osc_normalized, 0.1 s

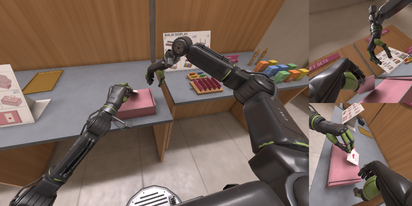R 572 -134 1011, 0 1 -100, 59 81 1, 36, tips 15 21 124, 21 73 125, 4 72 126, -12 72 122, -27 75 109. L 549 1 1002, 75 -43 -50, -43 26 -87, 0, tips 16 -41 124, 21 -51 125, 4 -52 125, -12 -47 121, -27 -49 110. Base. Camera 102 -20 1357, 68 -16 -71, -23 -97 0

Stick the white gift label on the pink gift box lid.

[0.046, 0.121, -0.030, -0.031, 0.016, 0.069, 0.24, 0.000, 0.000, 0.000, 0.000, 0.000, 0.000, 0.000, 0.000, 0.000, 0.000, 0.000, 0.000, 0.000, 0.000, 0.000, -0.019, 0.000, -0.044, 0.000, 0.000, 0.000, 1.00, 0.000, 0.000, 0.000, 0.000, 0.000, 0.000, 0.000, 0.000, 0.000, 0.000, 0.000, 0.000, 0.000, 0.000, 0.000, 0.000, 0.000, 0.000]
